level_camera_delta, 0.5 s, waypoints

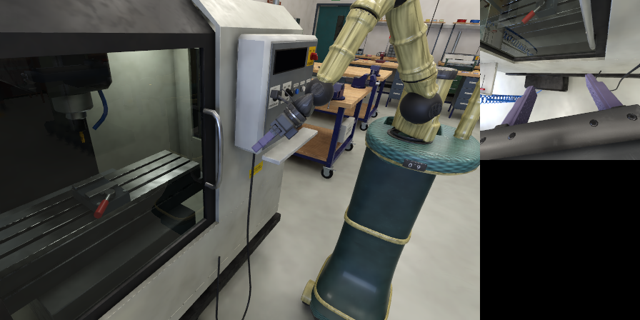R 75 320 718, -66 75 1, 29 24 92, 80. Camera 1466, 2 46 89, 100 -4 0

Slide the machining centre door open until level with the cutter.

R424532580540500541500
